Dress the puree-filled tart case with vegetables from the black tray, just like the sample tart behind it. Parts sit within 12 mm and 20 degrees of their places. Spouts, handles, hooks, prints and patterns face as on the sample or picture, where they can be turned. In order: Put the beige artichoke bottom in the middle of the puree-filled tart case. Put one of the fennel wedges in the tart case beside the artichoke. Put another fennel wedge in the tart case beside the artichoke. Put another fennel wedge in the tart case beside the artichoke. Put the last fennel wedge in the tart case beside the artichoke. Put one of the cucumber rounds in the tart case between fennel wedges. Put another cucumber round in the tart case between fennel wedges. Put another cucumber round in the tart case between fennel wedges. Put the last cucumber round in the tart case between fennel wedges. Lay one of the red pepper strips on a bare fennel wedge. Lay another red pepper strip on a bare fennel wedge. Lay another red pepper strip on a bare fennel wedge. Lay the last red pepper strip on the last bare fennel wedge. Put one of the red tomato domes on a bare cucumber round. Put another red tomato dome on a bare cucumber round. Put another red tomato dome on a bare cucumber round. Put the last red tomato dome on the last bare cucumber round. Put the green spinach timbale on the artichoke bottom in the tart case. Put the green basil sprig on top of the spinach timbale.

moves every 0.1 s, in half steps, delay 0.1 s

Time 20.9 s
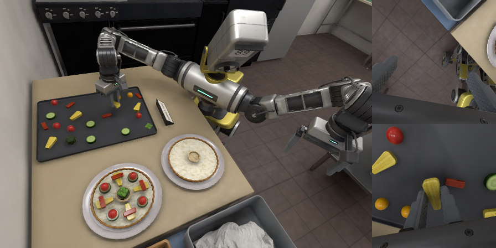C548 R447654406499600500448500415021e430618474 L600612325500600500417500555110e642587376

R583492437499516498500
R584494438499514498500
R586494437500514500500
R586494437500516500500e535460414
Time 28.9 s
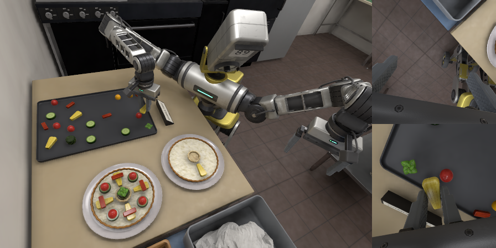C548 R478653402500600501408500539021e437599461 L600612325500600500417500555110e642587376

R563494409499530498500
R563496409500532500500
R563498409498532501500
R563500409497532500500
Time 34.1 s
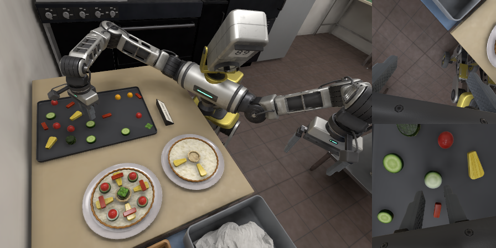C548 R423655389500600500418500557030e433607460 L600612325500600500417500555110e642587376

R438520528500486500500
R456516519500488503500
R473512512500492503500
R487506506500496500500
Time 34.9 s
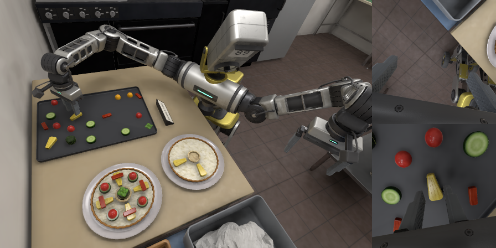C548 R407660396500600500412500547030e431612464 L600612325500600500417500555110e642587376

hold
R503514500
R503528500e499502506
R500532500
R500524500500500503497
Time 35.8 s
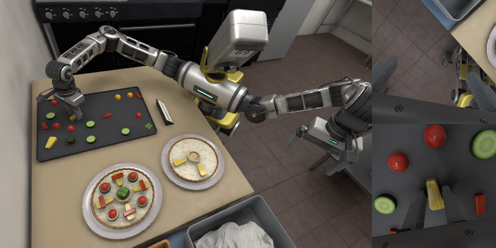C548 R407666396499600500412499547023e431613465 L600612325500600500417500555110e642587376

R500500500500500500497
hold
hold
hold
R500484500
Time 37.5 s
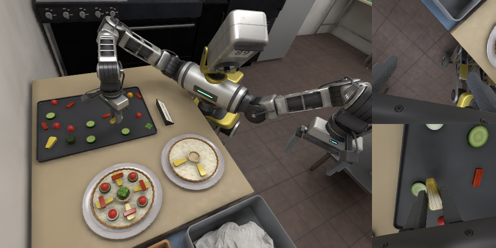C548 R455652383499600500424499565022e438599455 L600612325500600500417500555110e642587376

R609496472499514498500
R608496471500514500500
R608498471500514500500e550466441
R609500469499514498500e555468441
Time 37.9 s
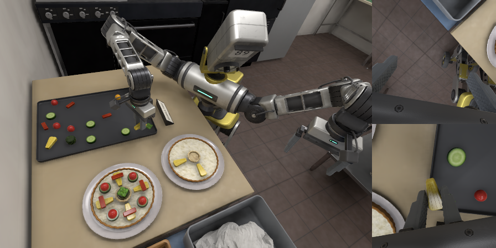C548 R478651377498600500431499572022e446593443 L600612325500600500417500555110e642587376

R609500472499514498500e560472440
R609502472499514498500e564478442
R608504471499514498500e569484443
R608506471500514500500e575488443
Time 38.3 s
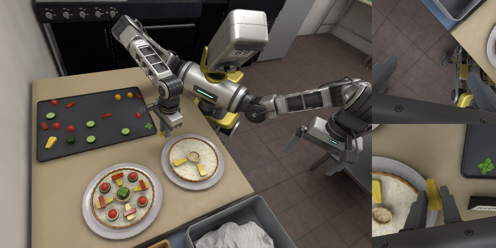C548 R502652371499600500439499579022e459586430 L600612325500600500417500555110e642587376

R606506472500514500500e579492445
R606510472499514498500e580498449
R605514473499514498500
R590518477499514498500
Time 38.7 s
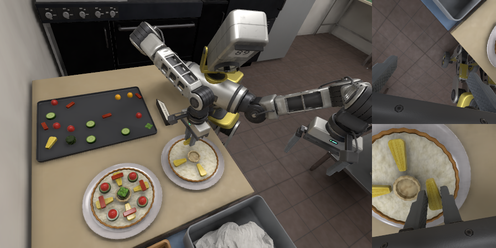C548 R526654364499600500448499585022e476585418 L600612325500600500417500555110e642587376

R573518481499514498500
R550516485500510500500
R531514490500508500500
R515508496
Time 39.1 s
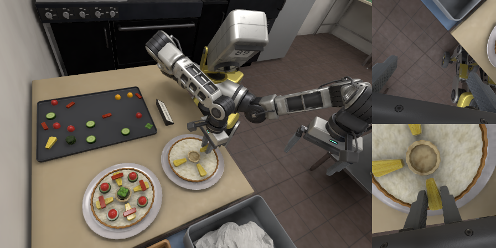C548 R540657361499600500456499590022e490587411 L600612325500600500417500555110e642587376

hold
hold
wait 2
R500512500500500497500
R499522498
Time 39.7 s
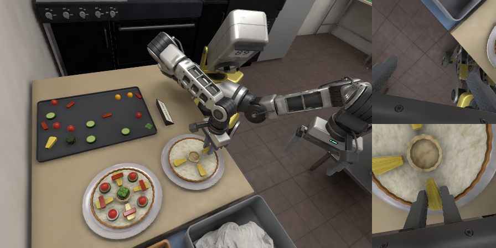C548 R541658360499600500457500590022e492587410 L600612325500600500417500555110e642587376

R497522500
R500516500
R500512500
R500508500500500500509
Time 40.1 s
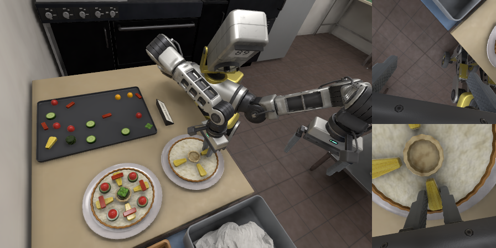C548 R541662360500600500457500590022e491589409 L600612325500600500417500555110e642587376

hold
hold
hold
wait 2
R500486500
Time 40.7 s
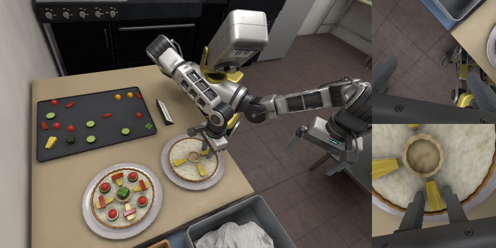C548 R541663360500600500457500590031e491589408 L600612325500600500417500555110e642587376

R497472500
R482460500500496500500
R460454499498490501500
R429464499497484503500
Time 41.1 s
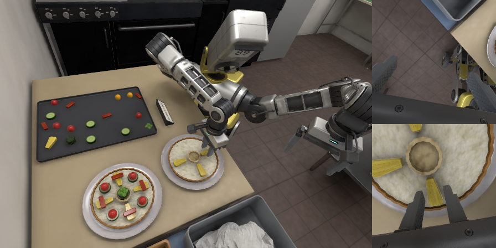C548 R539658360500600500456500590031e489587410 L600612325500600500417500555110e642587376

R405480501498480504500
R393492500498480504500
R391494500498478504500
R391496500498478504500
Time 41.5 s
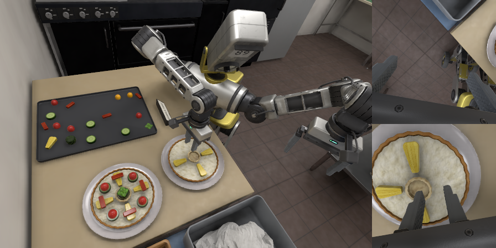C548 R521652360498600498444501583031e476586416 L600612325500600500417500555110e642587376

R392496498497480505500
R392498498497480505500
R391498500497478505500e445512537
R392500501497478505500e449514539
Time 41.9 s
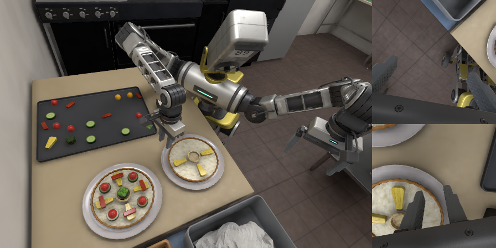C548 R497651360496600495432501573031e461589424 L600612325500600500417500555110e642587376

R393500500495480504500e451520538
R392502498497480503500e454524535
R392502498497478503500
R392502498495478504500
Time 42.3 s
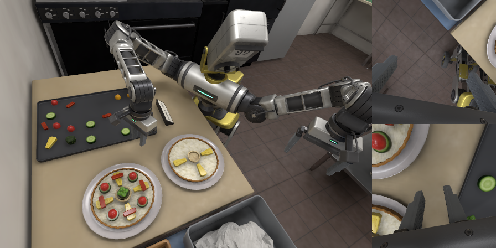C548 R473652360494599492421501561031e450593432 L600612325500600500417500555110e642587376

R391504500495480504500
R391506500495480504500
R392506498495478504500
R395506499495478504500
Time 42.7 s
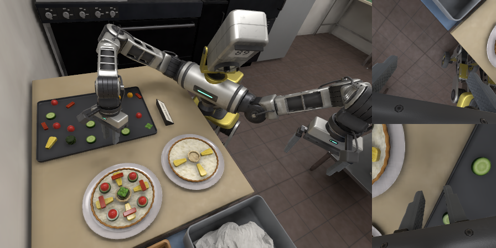C548 R449652360494599487412501548031e442600438 L600612325500600500417500555110e642587376

R393506500495478504500
R392508498494478502500
R392510498494478502500
R395514499494478502500e491524486
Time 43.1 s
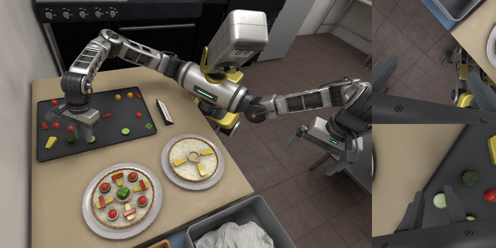C548 R426654360495598483406501533031e437607441 L600612325500600500417500555110e642587376

R401516499494480502500
R413516499494480502500
R429516499497478503500
R449514498497482503500
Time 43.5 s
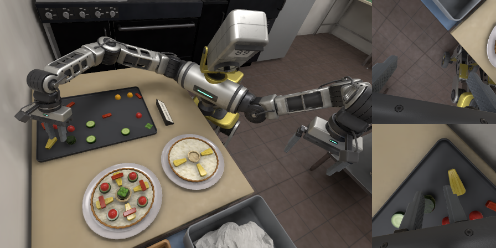C548 R404657360497598478402501518031e436613437 L600612325500600500417500555110e642587376

R467512498496488501500
hold
hold
R500498500
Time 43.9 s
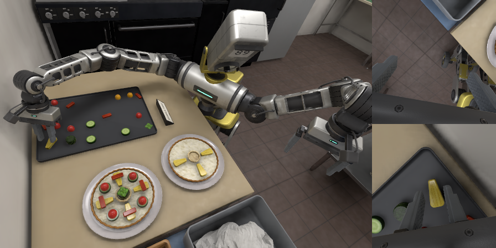C548 R397660360499597476400501508031e436617433 L600612325500600500417500555110e642587376

hold
R500502500
R501514502501498502500
R501524504
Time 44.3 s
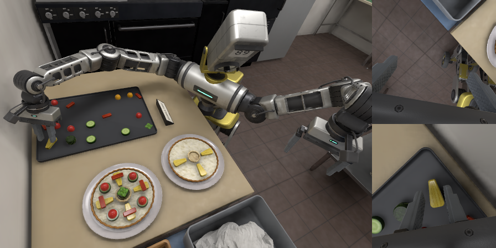C548 R397660360498597476400500508031e436616433 L600612325500600500417500555110e642587376

R500526503
R500522500500500500497
R500514500500500500496
R500508500
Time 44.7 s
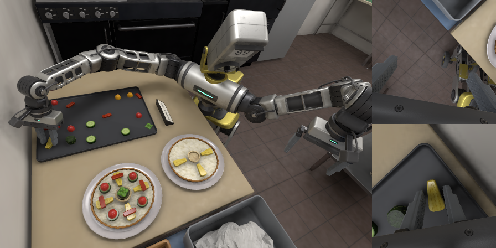C548 R397665360498597476400500507027e435618435 L600612325500600500417500555110e642587376

R500504500500502500497
hold
R500500500500500500497
hold
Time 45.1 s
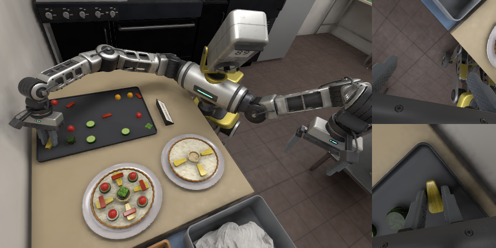C548 R397666360498597476400500508022e435619435 L600612325500600500417500555110e642587376

hold
hold
R498484501
R503470500
R521456501500496500500
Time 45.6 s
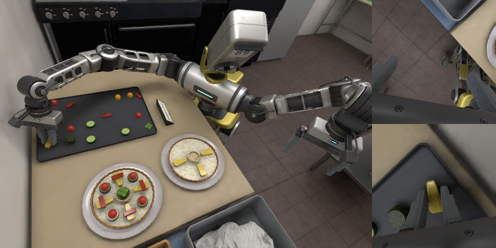C548 R396664361498597476400500508021e435618435 L600612325500600500417500555110e642587376

R544452503501494502500
R573460504500492500500
R599476504500488500500
R610486505500488500500e498472541
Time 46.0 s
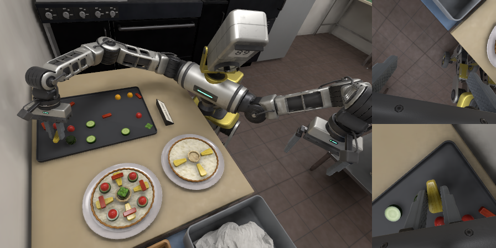C548 R409655361499597476400499503021e435613439 L600612325500600500417500555110e642587376

R612488506500488500500
R613490508502488499500
R612494506500488497500
R613494505500486497500
